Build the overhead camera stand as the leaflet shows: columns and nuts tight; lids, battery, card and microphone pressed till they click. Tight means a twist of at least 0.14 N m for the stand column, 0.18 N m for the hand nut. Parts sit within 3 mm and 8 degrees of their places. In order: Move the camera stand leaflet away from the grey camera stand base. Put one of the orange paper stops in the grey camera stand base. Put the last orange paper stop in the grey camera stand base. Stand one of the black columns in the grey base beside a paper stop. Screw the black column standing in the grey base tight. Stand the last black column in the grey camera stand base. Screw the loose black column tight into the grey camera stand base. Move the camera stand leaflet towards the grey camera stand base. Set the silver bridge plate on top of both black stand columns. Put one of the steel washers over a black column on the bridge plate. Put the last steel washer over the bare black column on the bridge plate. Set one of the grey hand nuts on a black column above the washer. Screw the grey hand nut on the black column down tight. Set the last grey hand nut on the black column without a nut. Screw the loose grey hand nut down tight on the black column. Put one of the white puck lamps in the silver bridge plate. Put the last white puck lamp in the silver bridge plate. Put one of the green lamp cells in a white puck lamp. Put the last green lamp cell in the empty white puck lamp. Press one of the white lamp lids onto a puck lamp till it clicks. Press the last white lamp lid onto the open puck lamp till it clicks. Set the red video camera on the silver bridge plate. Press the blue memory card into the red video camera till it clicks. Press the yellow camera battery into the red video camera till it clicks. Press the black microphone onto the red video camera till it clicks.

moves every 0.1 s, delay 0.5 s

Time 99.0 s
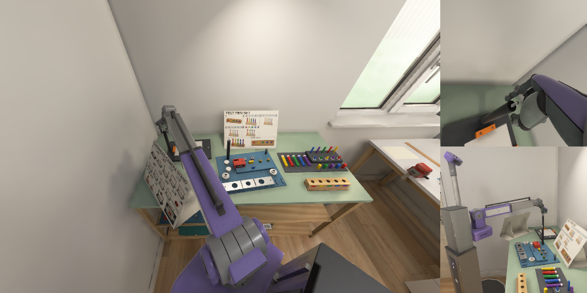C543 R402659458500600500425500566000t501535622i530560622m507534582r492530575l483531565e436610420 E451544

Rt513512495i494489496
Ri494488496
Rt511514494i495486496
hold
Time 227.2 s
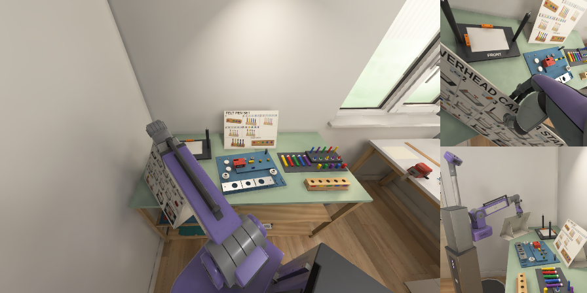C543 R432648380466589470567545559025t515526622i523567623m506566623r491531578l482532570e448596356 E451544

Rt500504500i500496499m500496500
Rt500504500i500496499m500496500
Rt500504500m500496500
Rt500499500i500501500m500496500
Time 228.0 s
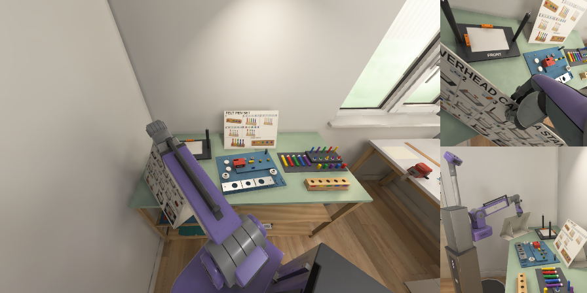C543 R432648380466589470567545559007t515535622i523558622m506556623r491531578l482532570e448596356 E451544

Rt501512496i500501500m499495498r500500498l501500499
Rt503523490i499494498m499490494r500499496l501499496
Rt504529485i498487496m499486492l502499496
Rt504526486m498485491r500499496l502499496
Rt503525487i499495498m498484490r500499496l501500496
Rm498483490r500499496l501499496
Ri500496499r500499496l501499496
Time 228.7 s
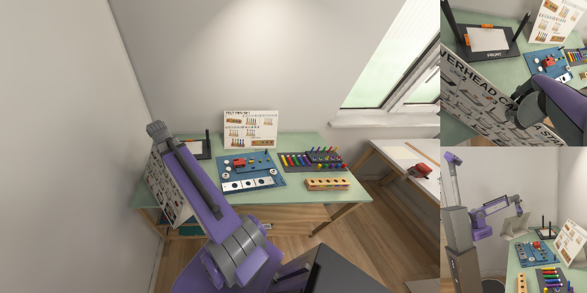C543 R432648380466589470567545559005t515536622i523561622m506551623r491531578l482532570e448596356 E451544

Rr500499496l501500496
hold
Rr500499496l500500498
Rr500500496l501499503
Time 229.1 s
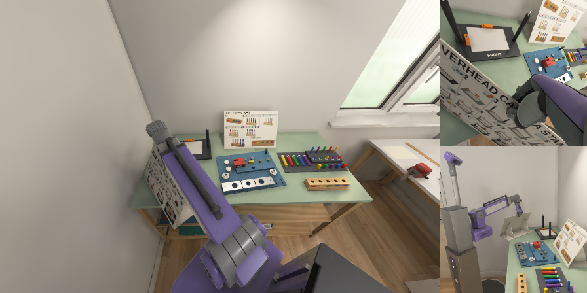C543 R432648380466589470567545559000t515540621i522553620m507552623r492530573l483531564e448596356 E451544

Rm498486492r500500497
Rl501500504
Rl501500504
hold
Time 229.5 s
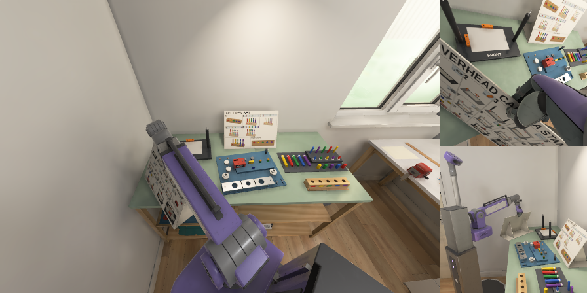C543 R432648380466589470567545559000t515540621i523553620m507552623r492529568l484531558e448596356 E451544

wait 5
R499498498
R496496495501500499500
R492493492502500498500
R489491490502500497500
R487490488502501497500
R485489486503501497500
R484489485503500497500
R484490485502500497500
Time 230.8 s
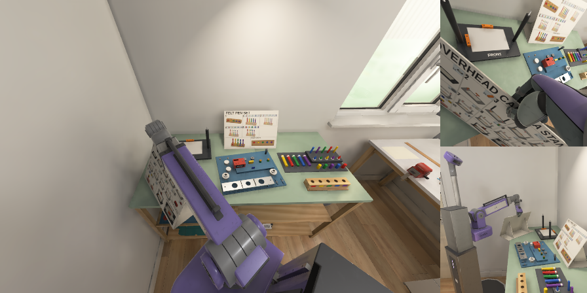C543 R431648379466589471567545559000t515540621i523554621m505552623r492529569l484530561e447596355 E451544

R485492486502500497500l499499504
R487493488502500498500
R490494491l500500503
R494494494501500499500i499494498
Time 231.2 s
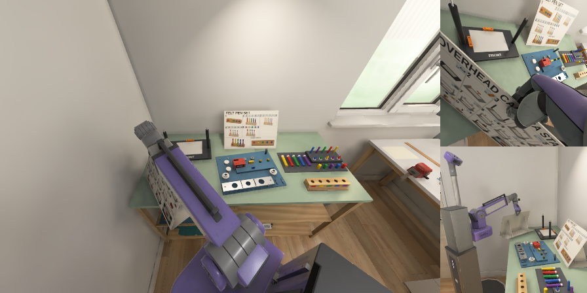C543 R426644374470592474570539560000t515541621i523554621m505552623r492529569l484530561e441593350 E451544

R498490497500498499500
R502486501500496500500
R505486504499495500500
R506490506500493500500
